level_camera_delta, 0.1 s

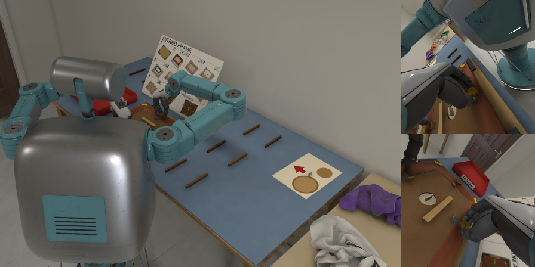R -166 923 1442, 0 100 0, -70 0 71, 18, tips 15 30 124, 24 63 125, 6 62 125. L -311 924 1307, 0 100 0, -71 1 71, 18, tips 16 -30 124, 24 -64 125, 6 -62 125. Base. Camera 973, 0 58 81, 100 0 0

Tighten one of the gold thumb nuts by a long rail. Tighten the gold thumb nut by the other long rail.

R500499500500543500485t501510498i499495499m500496499 L500500499500544500485t500490497i499504499m499504498 B500500500
